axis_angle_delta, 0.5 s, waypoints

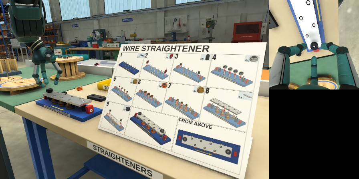R 69 450 102, 0 0 -100, -95 31 0, 47, tips 0 -32 152, 27 16 152, -27 16 152. Base. Camera 79 -476 295, 40 87 -28, 90 -43 -5

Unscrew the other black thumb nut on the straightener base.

position: -0.2 0.1 -2.8; rotation: 0.01 0.02 -1.00 26.7; gripper: 4.6; thumb: 0.0 0.0 0.0; index: 0.0 0.0 0.0; middle: 0.0 0.0 0.0
base: 0.0 0.0 0.0
